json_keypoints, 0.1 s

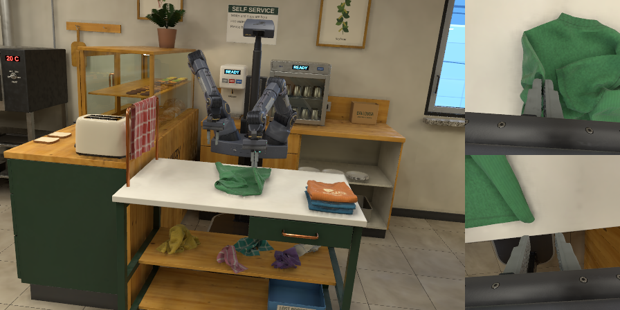R 340 -187 912, 0 0 -100, -2 -100 0, 34. L 658 69 897, 24 6 -97, -8 -99 -8, 3. Base. Camera 2509 166 1452, -96 -11 -27, -13 99 6
{"right": {"points": [340.8, -186.8, 1031.8, 341.0, -159.7, 911.9, 340.0, -213.4, 911.8]}, "left": {"points": [628.8, 62.0, 1013.5, 656.7, 58.0, 896.3, 658.6, 80.9, 898.3]}, "base": [0.0, 0.0, 0.000]}

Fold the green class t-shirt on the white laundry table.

{"right": {"points": [340.6, -186.6, 1031.9, 340.9, -159.6, 911.9, 339.9, -213.2, 911.9]}, "left": {"points": [627.7, 41.7, 1011.4, 657.1, 40.0, 894.6, 658.9, 59.8, 896.5]}, "base": [0.0, 0.2, 0.000]}
